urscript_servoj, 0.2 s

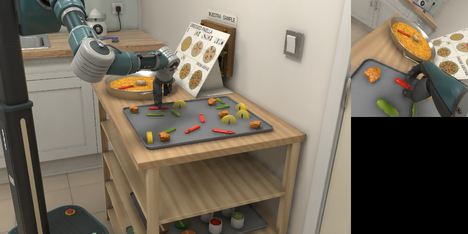R joints -33 57 16 112 87 -59 -56, 338 -323 30, -1 0 -100, 57 83 0, 25, tips 15 27 125, 24 66 126, 6 67 125, -10 40 66, -21 39 60. Torso joints 803. Base. Camera -540 -1327 519, 64 66 -38, 72 -69 1
servoj([-0.5695, 0.9963, 0.2730, 1.9496, 1.5124, -1.0227, -0.9759])
rq_move(189)
set_thumb([0.015, 0.027, 0.125])
set_index([0.024, 0.066, 0.126])
set_middle([0.006, 0.067, 0.125])
set_ring([-0.010, 0.040, 0.066])
set_little([-0.021, 0.039, 0.060])
set_torso([0.803])
set_base([0.000, 0.000, 0.0000])

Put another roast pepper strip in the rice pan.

servoj([-0.5515, 0.9817, 0.2385, 1.9237, 1.5015, -1.0074, -0.9999])
rq_move(194)
set_thumb([0.015, 0.028, 0.125])
set_index([0.024, 0.065, 0.126])
set_middle([0.006, 0.066, 0.125])
set_ring([-0.010, 0.040, 0.065])
